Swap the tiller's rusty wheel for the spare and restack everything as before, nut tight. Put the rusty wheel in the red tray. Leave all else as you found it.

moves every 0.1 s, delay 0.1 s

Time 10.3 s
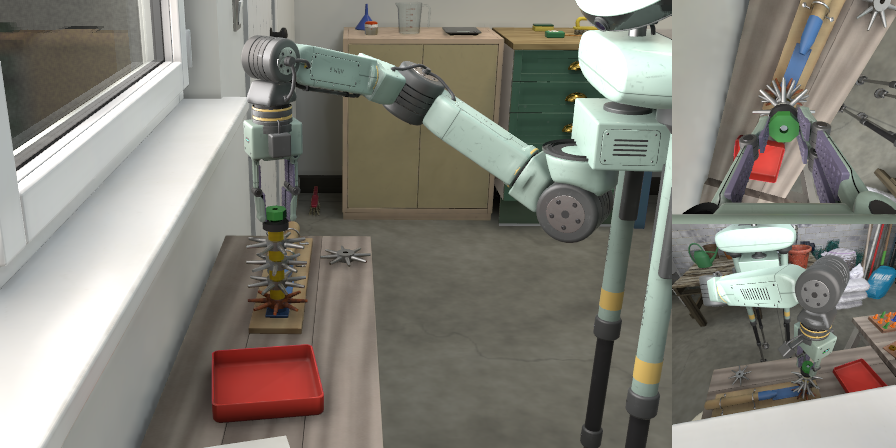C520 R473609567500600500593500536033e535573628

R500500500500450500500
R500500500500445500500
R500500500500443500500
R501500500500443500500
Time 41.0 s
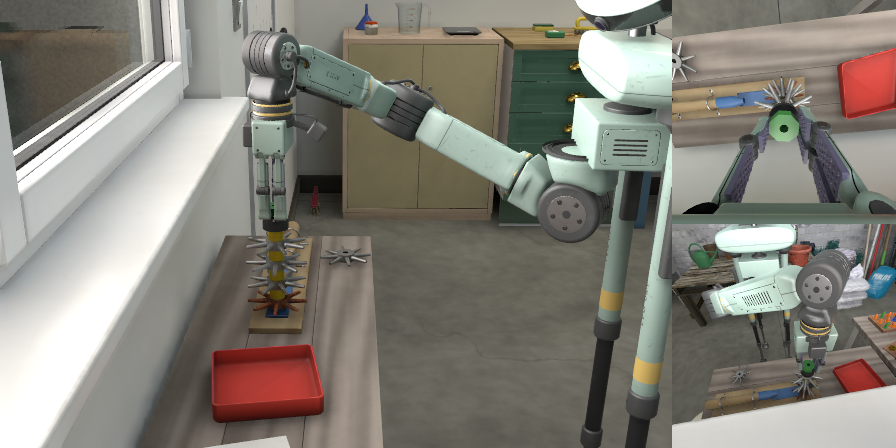C520 R473607567500600500487500401034e530581627

R500498500500462500500
R500498500500479500500
R500498500500492500500
hold
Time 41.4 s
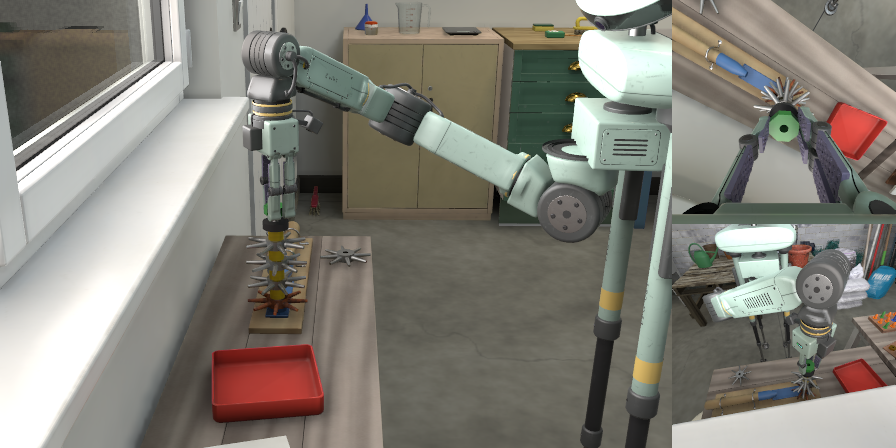C520 R473607567500600500550500413034e529584627

hold
R500500500
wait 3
R500500500500500500510
hold
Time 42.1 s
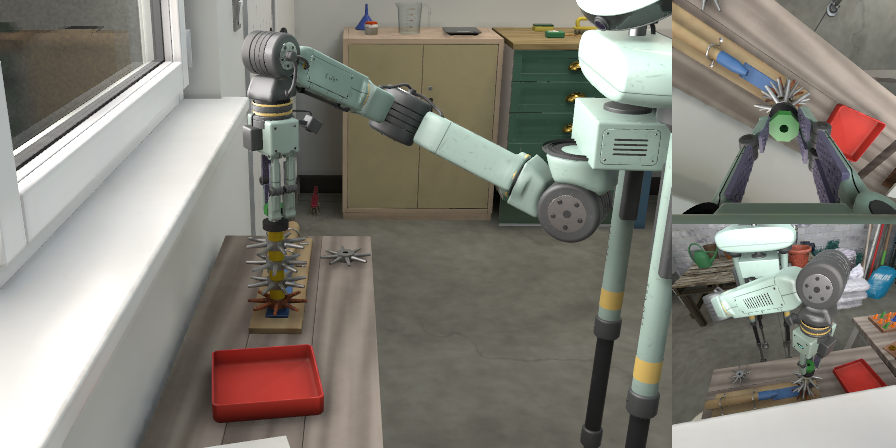C520 R473607567500600500551500414034e529584627

hold
hold
R500500500500501500500
R500499500500515500500
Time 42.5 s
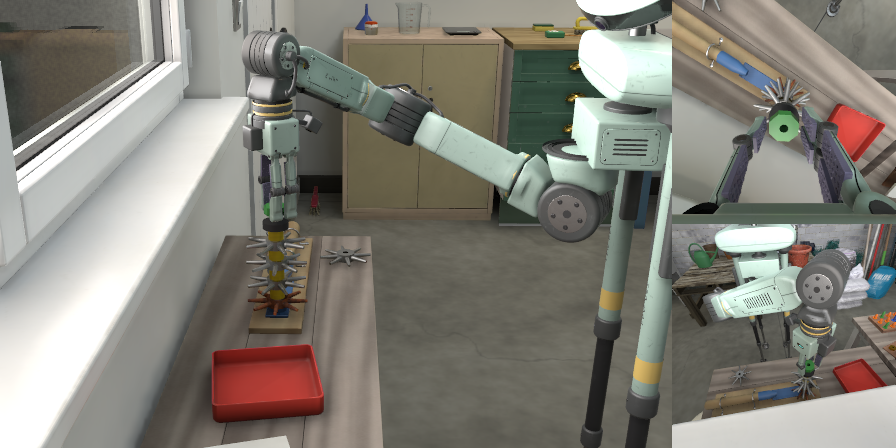C520 R473607567500600500551500414044e529584627

R500499500500534500500
R500499500500546500500
R500500501500552500500
R500500500500555500500
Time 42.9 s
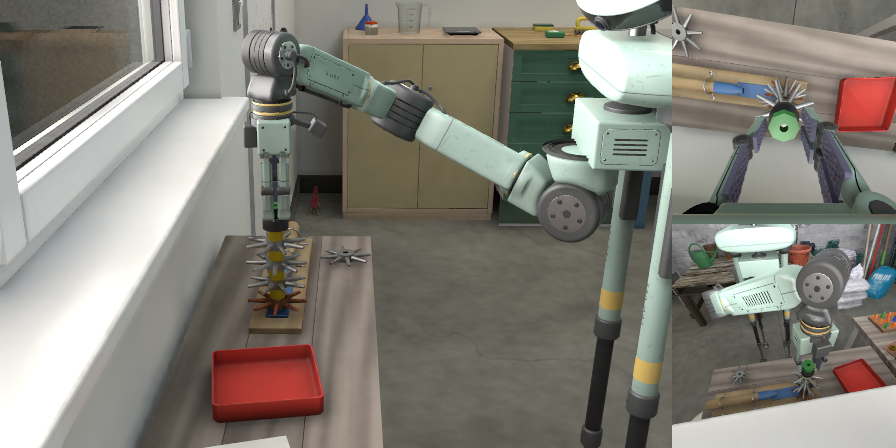C520 R473607567500600500500500400044e530582627

R500500500500555500500
R500500500499554500500
R500500500500555500500
R500500500500554500500
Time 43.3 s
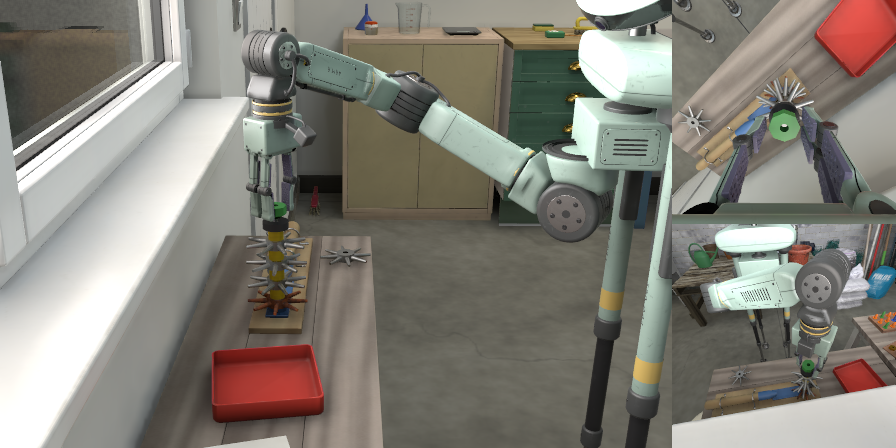C520 R473607567500600500433500426044e532577628

R500500500500555500500
R500500500500555500500
R500500500500556500500e503496500
R500500500500554500500
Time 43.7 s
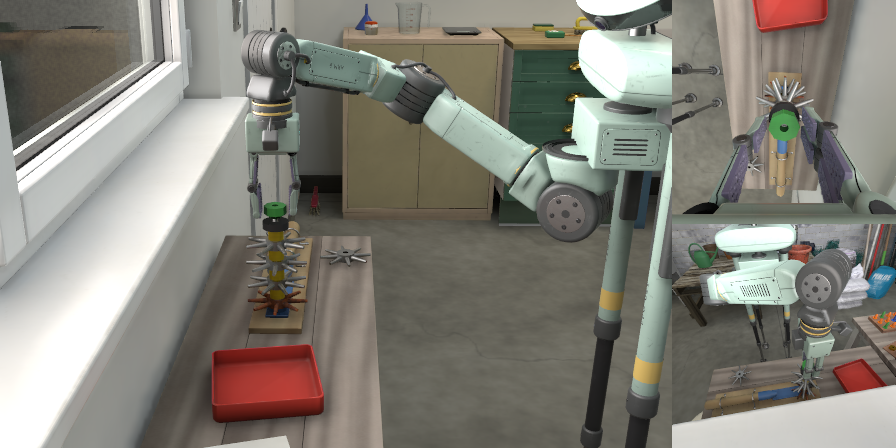C520 R473607567500600500400500510044e535573627

R500501500500553500500e500501501
R500500500500554500500e499502501
R500501500500555500500e500500501
R500500500500555500500e501500501
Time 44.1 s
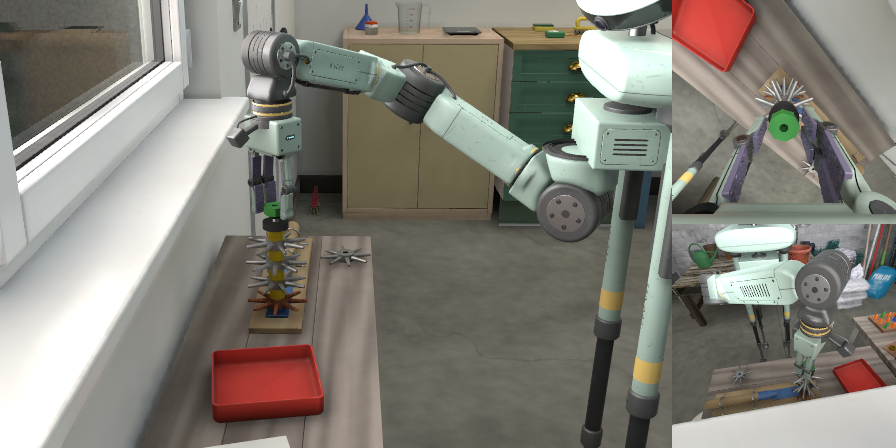C520 R473607567500600500440500580044e535572627

R500500499500554500500
R500500500500555500500e499502500
R500500500500554500500
R500501500500555500500e499502501
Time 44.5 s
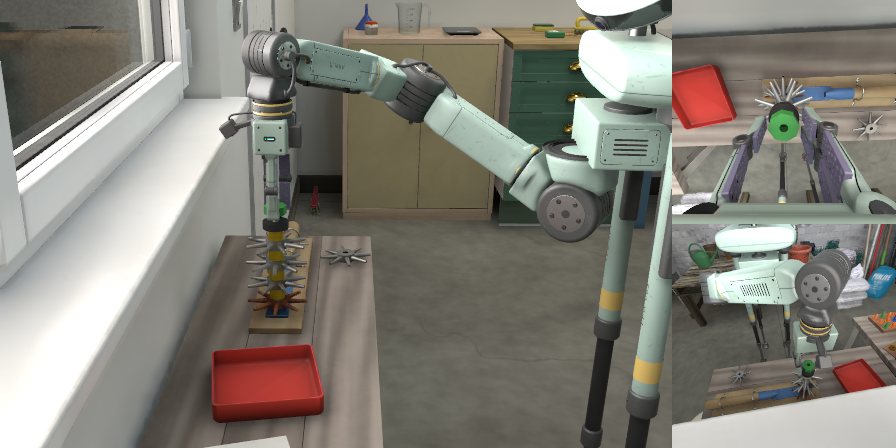C520 R473607567500600500517500599044e535572627

R500499500500555500500e499501500
R500500500500548500500
R500500500500541500500e498503500
R500500500500525500500
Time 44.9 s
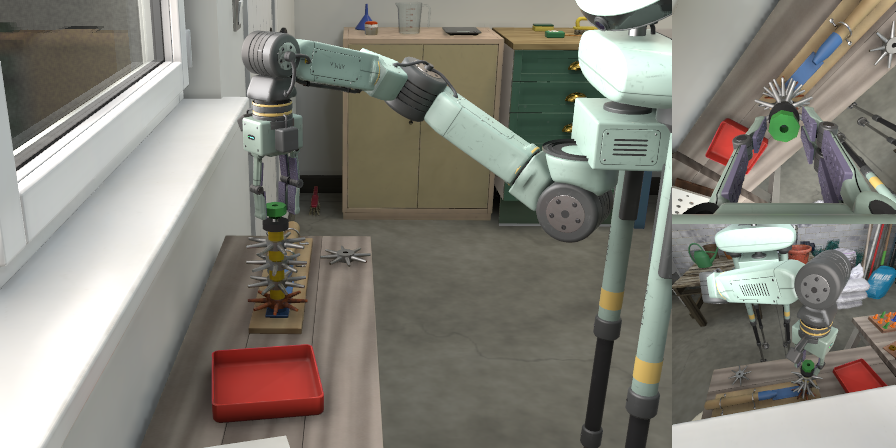C520 R473607567500600500581500559044e536571627

hold
hold
R500499500500499500483
R500500500500495500500
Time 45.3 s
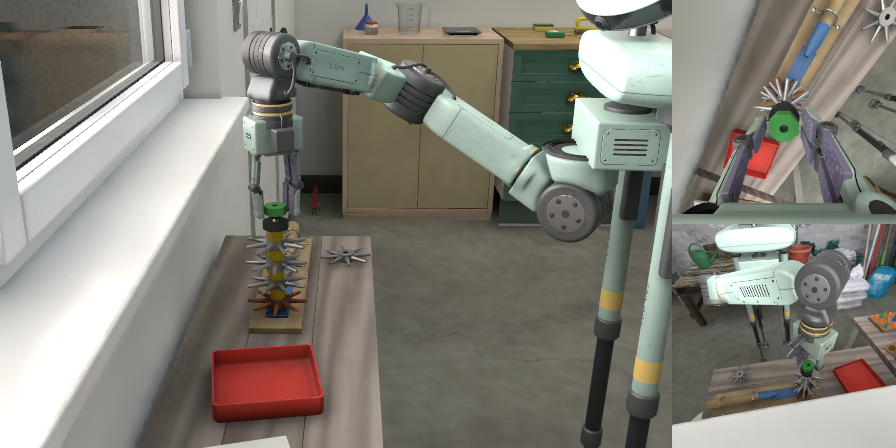C520 R473607567500600500589500546044e535573628

R500500500500479500500
R500500500500463500500
R500500500500453500500
R500500500500447500500
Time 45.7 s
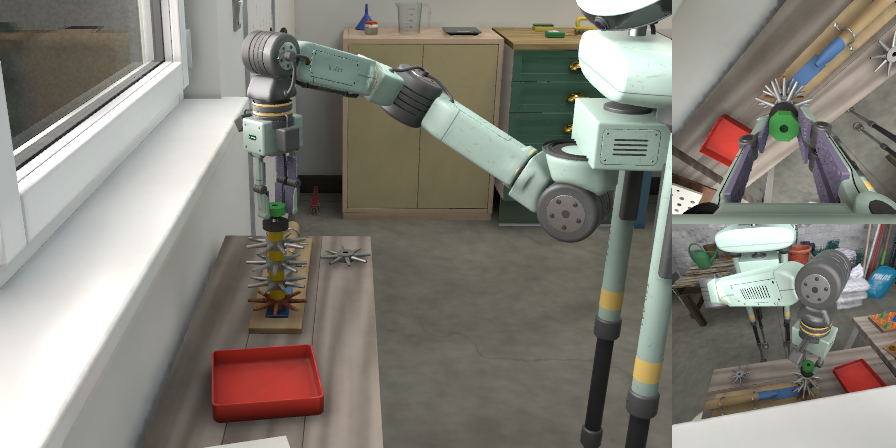C520 R473607567500600500565500576034e534575628

R500500500500445500500
R500500500500446500504
R500500500500445500500
R500500500500444500500
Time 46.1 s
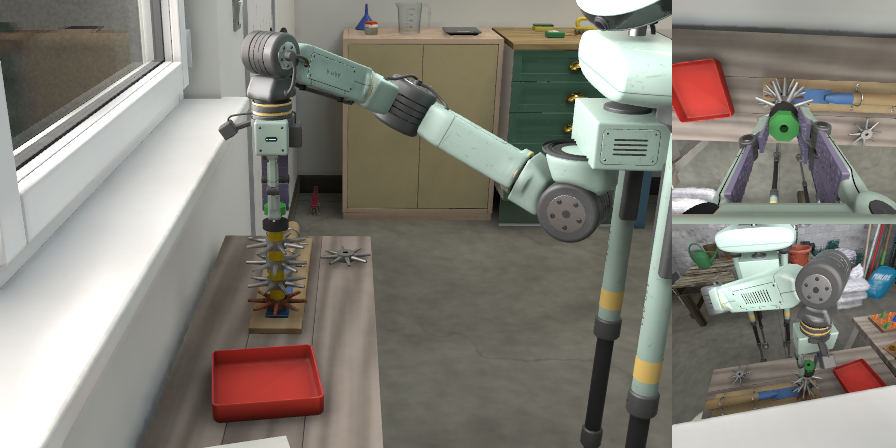C520 R473607567500600500488500599034e531579628

R500500500500446500500e499503500
R500500500500445500500
R500500500500445500500
R500500500500446500500e501499501
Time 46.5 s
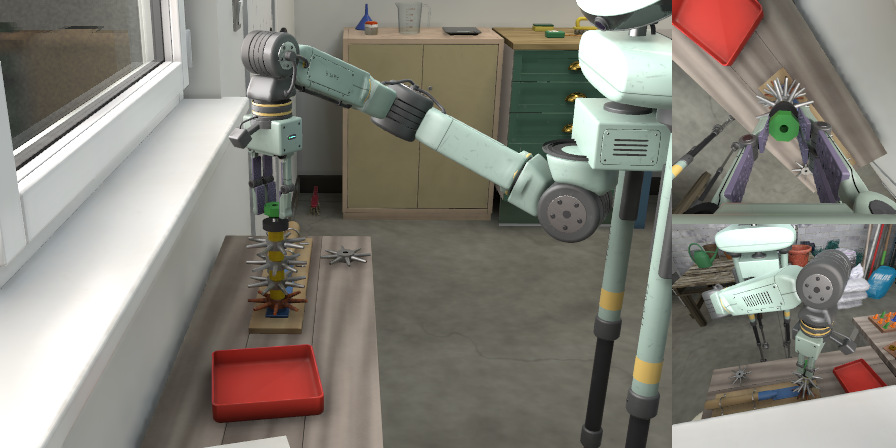C520 R473607567500600500425500566034e530582627

R500500500500444500500e503495501
R500500500500444500500
R500500500500445500500e501500501
R500500500499446500500e502497502
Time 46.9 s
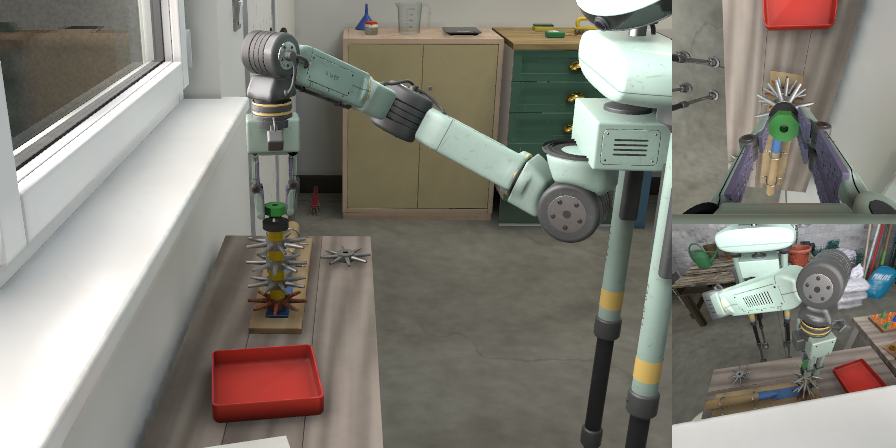C520 R473607567500600500402500479034e530582627

R500500500500445500500
R500499500500444500500e500501500
R500500500500445500500e502498501
R500500501500445500500
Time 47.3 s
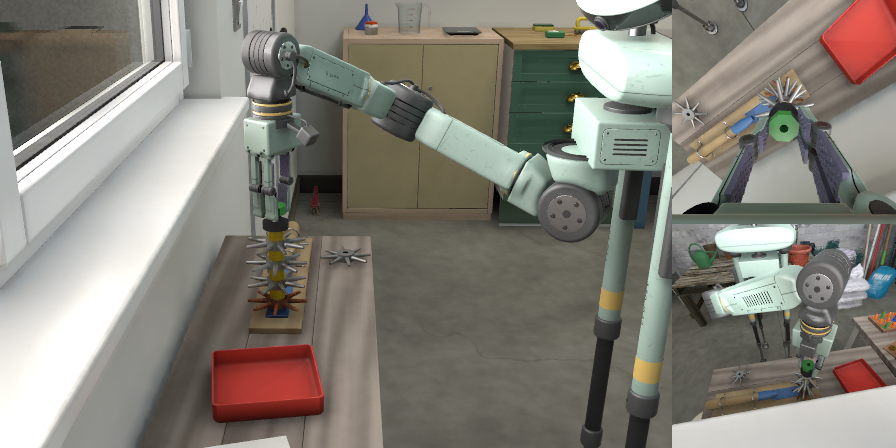C520 R473607567500600500449500414034e530582627

R500499500500445500500e498504500
R500499500500446500500e501497500
R500498500500453500500
R500498500500461500500
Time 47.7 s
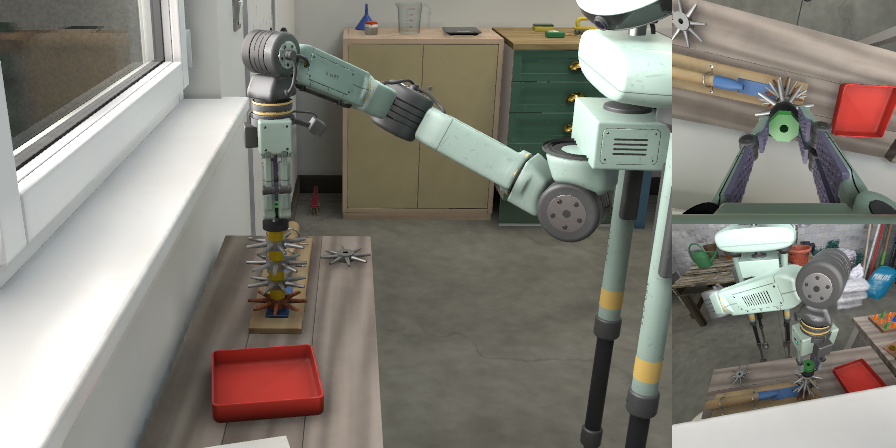C520 R473607567500600500528500404034e530581627

R500500500500478500500
R500500500
R500500500500499500500
hold
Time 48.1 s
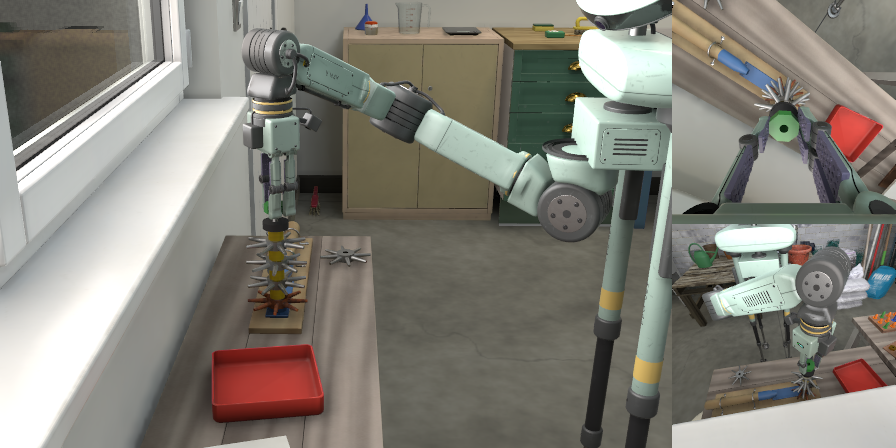C520 R473606567500600500553500415034e529582627

R500500500
R500497500
R500493500
R500490500
R501488499500502500500
